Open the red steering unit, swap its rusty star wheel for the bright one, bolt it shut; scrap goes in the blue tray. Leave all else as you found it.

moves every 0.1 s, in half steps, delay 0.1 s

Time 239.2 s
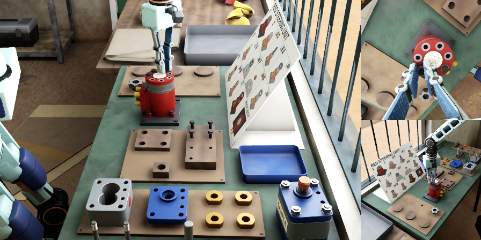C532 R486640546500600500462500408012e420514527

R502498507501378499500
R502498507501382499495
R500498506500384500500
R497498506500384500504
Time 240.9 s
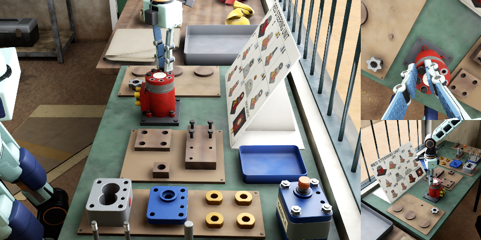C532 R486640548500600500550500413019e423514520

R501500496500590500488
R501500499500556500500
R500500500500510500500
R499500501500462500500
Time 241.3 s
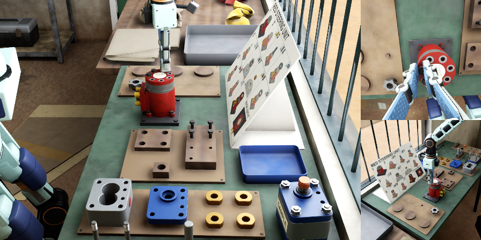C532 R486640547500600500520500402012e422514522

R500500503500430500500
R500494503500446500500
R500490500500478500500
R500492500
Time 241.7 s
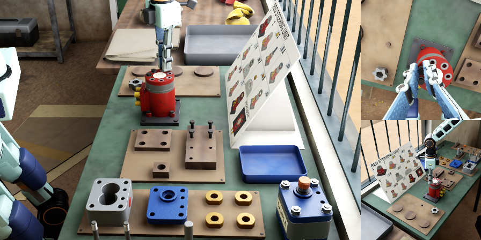C532 R486639548500600500552500415012e422513520

hold
hold
R500482500
R500464500
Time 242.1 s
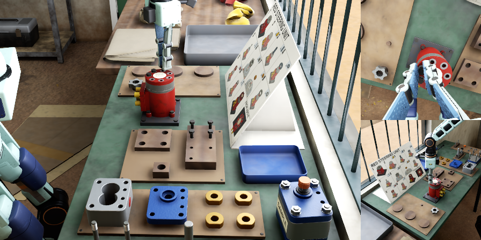C532 R486636548500600500552500415012e421513520

R499452499
R500450497
R503452491
R507460481
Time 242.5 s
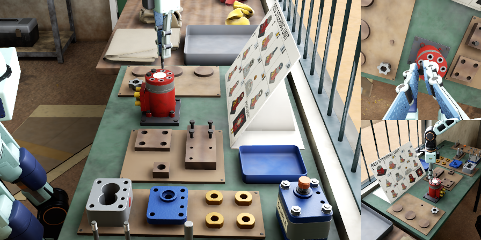C532 R486625546500600500552500415012e417509517

R514476459
R521492437
R530504410
R537514391
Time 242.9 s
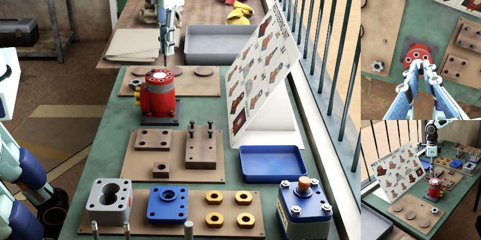C532 R490624534500600500552500415012e417509513

R539528386
R536542389
R536550386
R538552387
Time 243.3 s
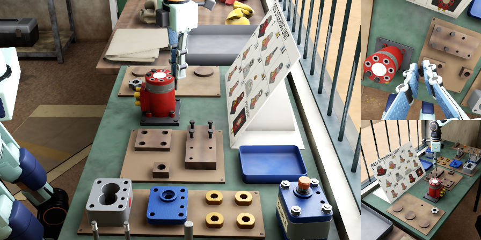C532 R498632508499600500552501415012e425513504

R535548399
R530542410
R523536429
R517528453
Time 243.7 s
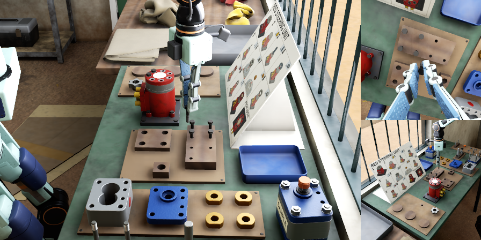C532 R505642488499600500552501415012e434520496

R509526476
R503526491
R500516500
hold
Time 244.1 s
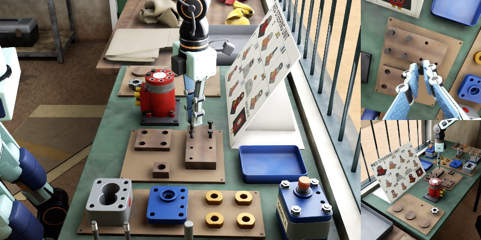C532 R506647485500600500552500415012e436522495

R500500500
hold
R500502500
R499514501
R499528501
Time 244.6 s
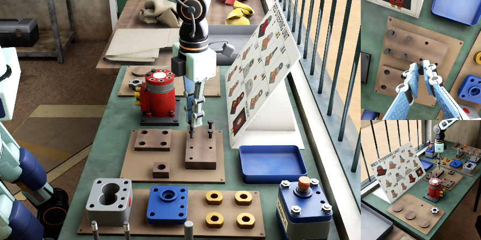C532 R506648485500600500552500415012e437523495

R499532501
R500530500
R500526500
R500520500
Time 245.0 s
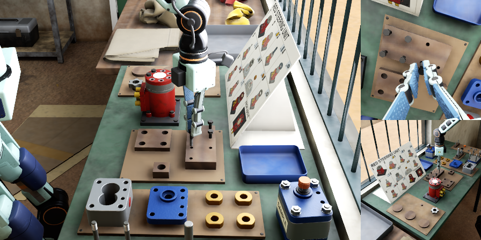C532 R505655485499600500552500415012e440526494

R500512500
hold
hold
hold
R500510500
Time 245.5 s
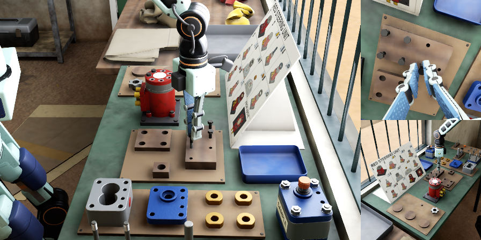C532 R506656485500600500552500415012e441527494

R500520500
R500522500
R501518501
R500510500
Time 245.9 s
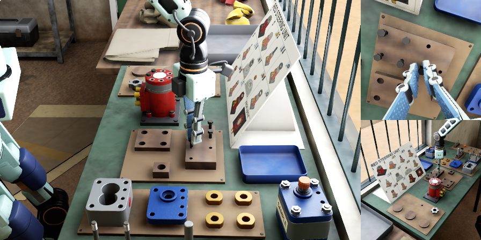C532 R505660485500600500552500415012e442529494

R500504500
hold
hold
R500500500500500500510
hold
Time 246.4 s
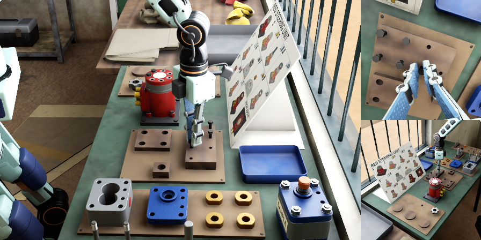C532 R505661485500600500552500415012e443529494

hold
hold
R500490500
R499476501
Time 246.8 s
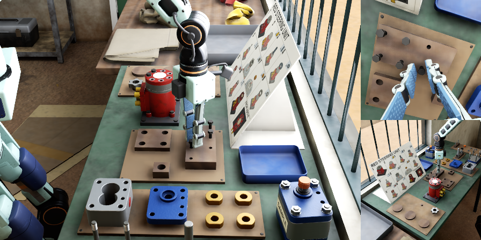C532 R506660485500600500552500415022e442529494

R495466511500502500497
R487462529
R479458552e468466533
R467454573e462460544
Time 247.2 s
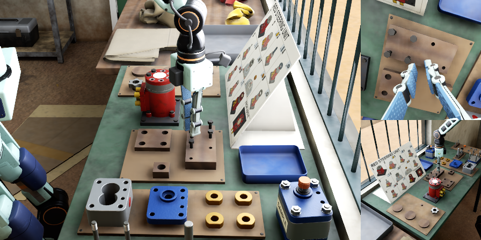C532 R503652492500600500552500414019e437523498

R460450589500502500500e453458544
R456444599e446458545
R453442605501502501500
R452446609500504503500
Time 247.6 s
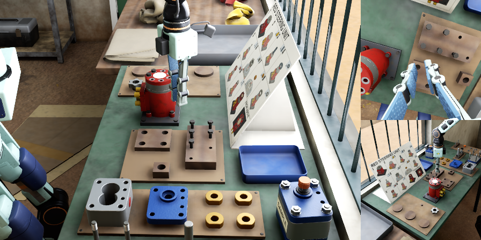C532 R494640513501600500550500414019e425513508

R452458609500504503500
R452474609
R455488603501502501500
R463496586
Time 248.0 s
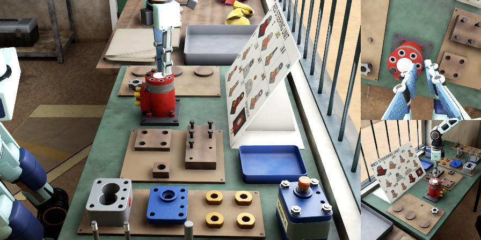C532 R484634536500600500548500412019e417509516

R472506564501502501500
R483518539
R492526520
R497530509
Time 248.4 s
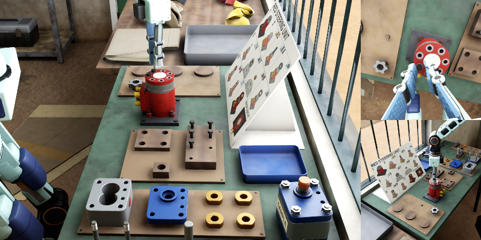C532 R479637546500600500547500412019e417510520

R499524501500500500500
hold
hold
hold
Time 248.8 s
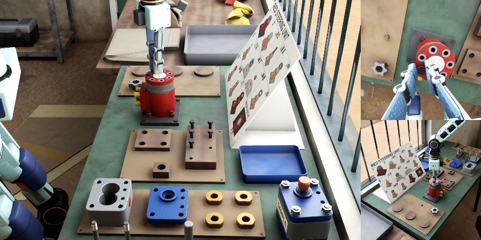C532 R479640546500600500547500412019e418511521

R500500500500498500490
R499500501500490500500
R497500503500452500500
R497498503500412500500
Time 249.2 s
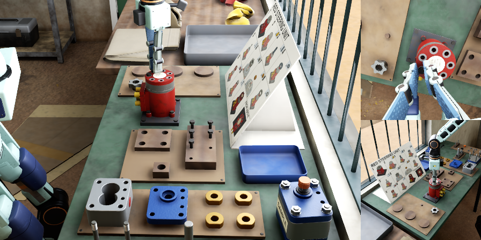C532 R479640547500600500568500426012e418511520

R494498503500396500495
R493498502500390500495
R494498500500390500500
R493498499500390500500
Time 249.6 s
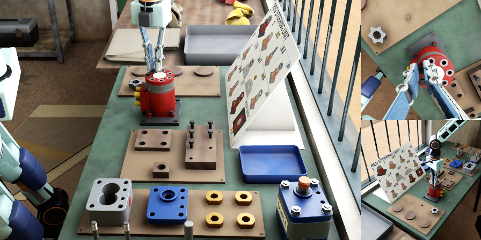C532 R478640547500600500600500490012e420511515

R494498497500392500500
R496498496500398500500
R497498497499436501500
R500500497499488501510
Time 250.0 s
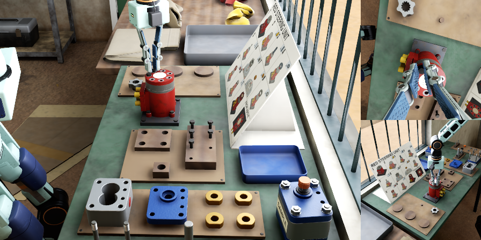C532 R476640547500600500583500556012e421511510

R503500500500548500507
R506500500500594500500
R506498503500614500500
R507500501500620500500
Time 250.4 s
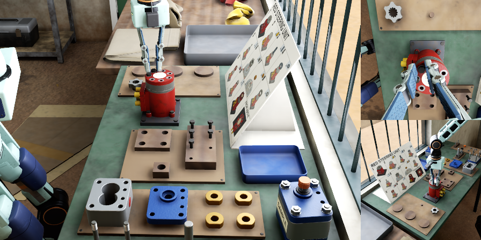C532 R477640547500600500600500501019e420511514

R507500498500618500500
R507500498500618500500
R506500497500620500500
R503500497500618500500
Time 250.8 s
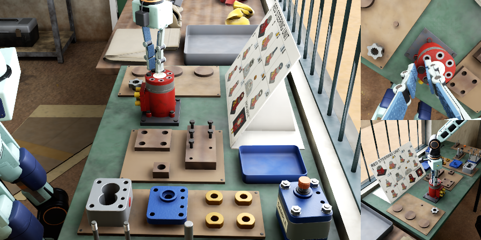C532 R479640546500600500563500422019e419511519

R503500494500618500500
R500500494500600500489
R499500499500518500500
R500500503500430500500
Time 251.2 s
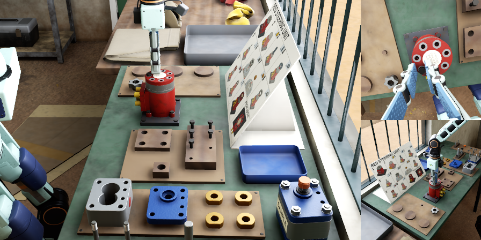C532 R479640546500600500510500400014e417511522

R500500506500388500500
R497500506500380500500
R496500504500378500500
R496500504500380500495
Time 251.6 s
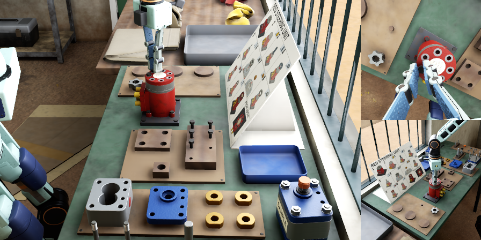C532 R478640547500600499582500443012e419511517

R494500503500382500500
R494500500501380501500
R493500499501382501500
R494500497500392500500
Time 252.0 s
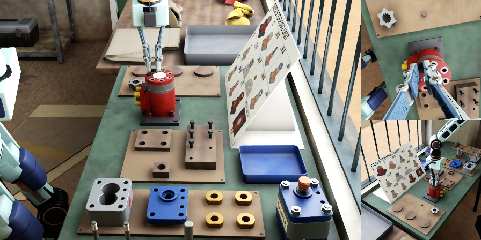C532 R477640547500600500592500539012e421511511

R496500499500434500500
R499500499500484500510
R501500501501546501507
R504500501501594501500
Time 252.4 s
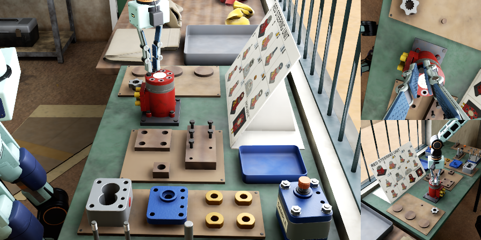C532 R477640547500600500590500543020e421511510

R507500501500616500500
R507500501500620500500
R507500501500618500500
R507500498500620500500
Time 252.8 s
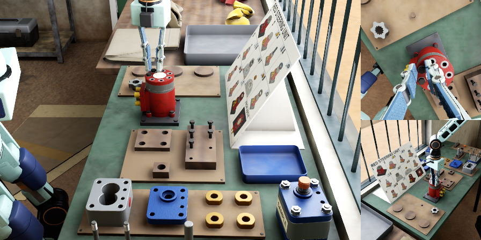C532 R478640547500600500585500447019e420511516

R504500496500618500500e488500533
R503500494500618500500
R503500494499618501500
R503500494499602501489
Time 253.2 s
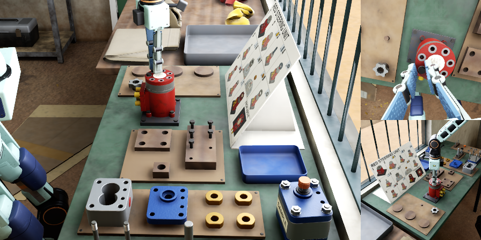C532 R479640546500600500524500403019e417511522

R500500500500520500500
R499500504500430500500
R497500506500388500500
R496500504500378500500
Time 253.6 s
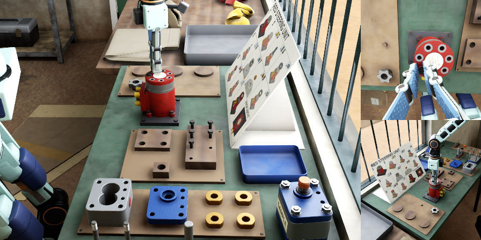C532 R479640546500600500558500419012e418511521

R494500503501380499495
R494500503500380500500
R493500502500382500500
R493500499500380500500
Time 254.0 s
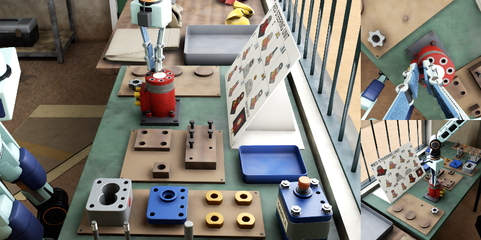C532 R478640547501600500600499495012e420511515

R494500497501382501500
R494500495499388501500
R497500497499432501500
R500500497500476500500
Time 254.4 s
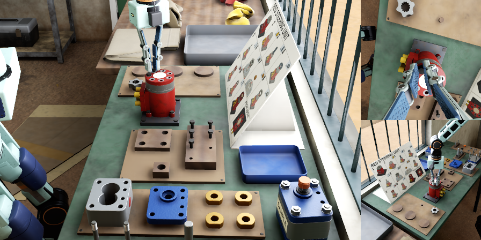C532 R476640547500600500584500555012e421511510

hold
hold
R503500500500552500510
R506500500500602500507
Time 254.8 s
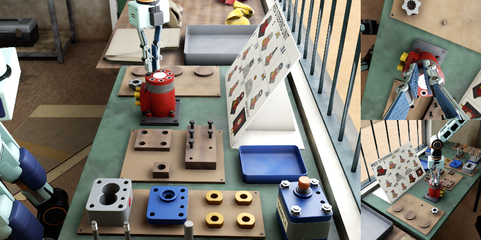C532 R477640547500600500590500544016e421511511

R506500503500618500500
R507500501500618500500
R508500500500618500500
R507500498500616500500
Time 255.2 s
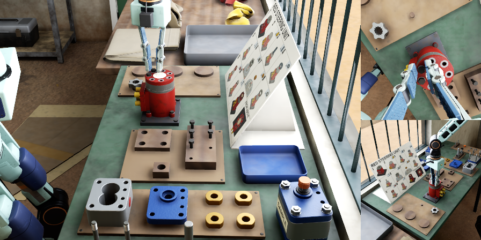C532 R479640547500600500585500448019e419511516

R504500496500620500500
R503500494500620500500
R501500496500618500500
R501500496500600500489
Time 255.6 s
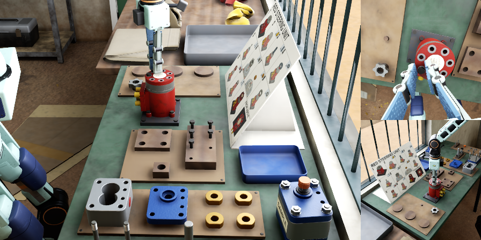C532 R479640546500600500523500403019e417511522

R500500500500518500500
R500500503500432500500
R497500506500390500500
R497500506500378500500
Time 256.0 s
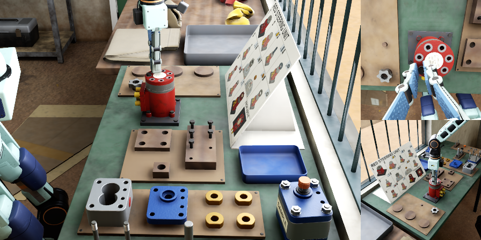C532 R479640546500600500558500418012e418511520

R496500504500380500495
R494500503500380500500
R493500502500382500500
R494500500500382500500
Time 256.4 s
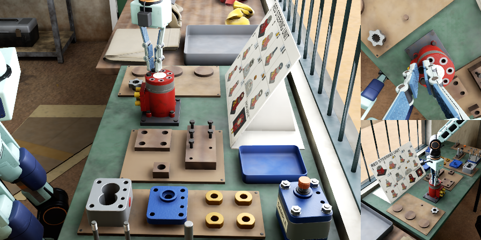C532 R478640547500600500600500495012e420511515

R494500497501382501500
R494500497501390501500
R497500497499434501500
R499500499500484500510
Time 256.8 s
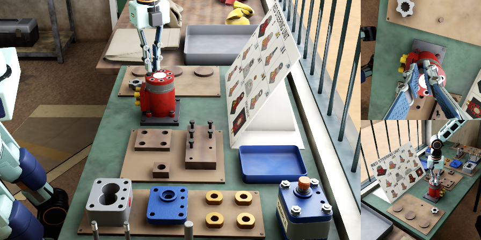C532 R477640547500600500584500555012e422511509

R503500500500546500507
R504500501500594500500
R507500504500616500500
R507500501500620500500
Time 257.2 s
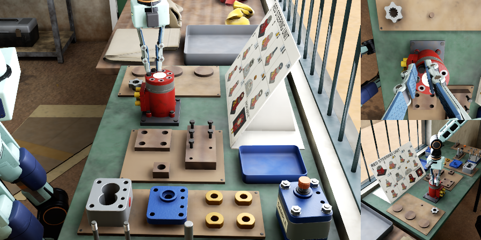C532 R477640547500600500600500501019e420511513

R507500498500620500500
R507500498500620500500
R506500497500618500500e488500533
R503500494499620501500
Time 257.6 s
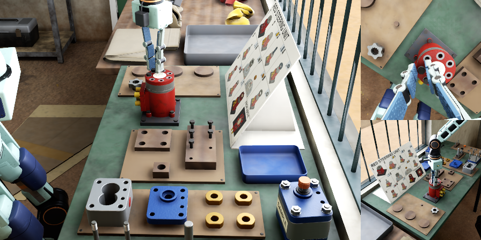C532 R479640546500600500563500422019e418511519

R501500496499618501500
R501500496500604500489
R501500499500518500500
R499500501500432500500
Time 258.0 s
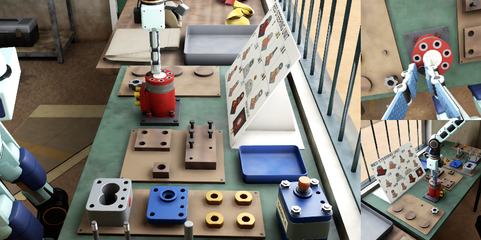C532 R479640546500600500518500402013e417511523

R497500506500388500500
R497500506500380500500
R496500504500382500495
R494500503500380500500
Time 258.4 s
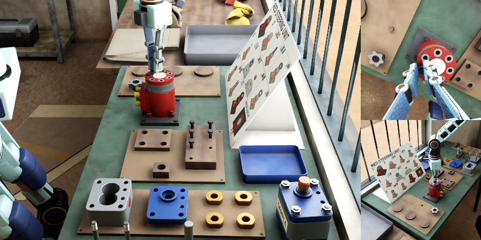C532 R478640547500600499588500453012e419511518

R493500502501380501500
R493500499501384501500
R494500497501380501500
R494500497500388500500
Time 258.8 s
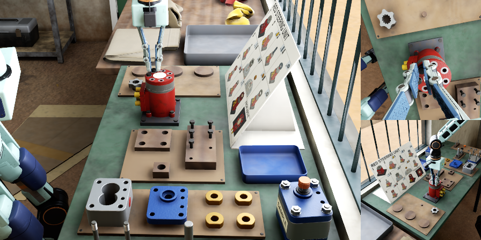C532 R477640547500600500596500528012e421511512

R497500497500430500500
R500500497500486500510
R503500500500548500507
R504500501500594500500
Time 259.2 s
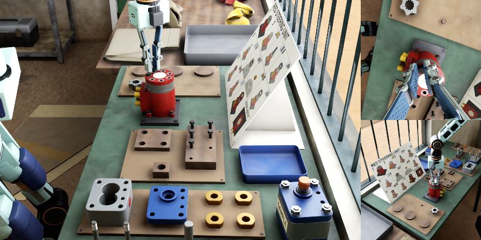C532 R477640547500600500594500533019e421511511

R506500503500614500500
R507500501500618500500
R508500500500618500500
R507500498500620500500
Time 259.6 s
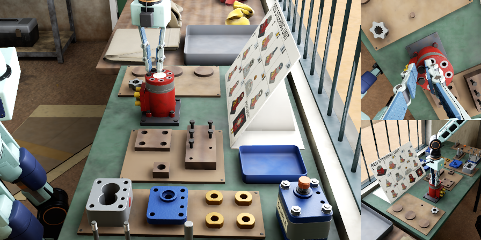C532 R478640547500600500591500458019e420511517

R504500496500620500500
R503500494500616500500
R501500496500616500500
R501500496500604500489
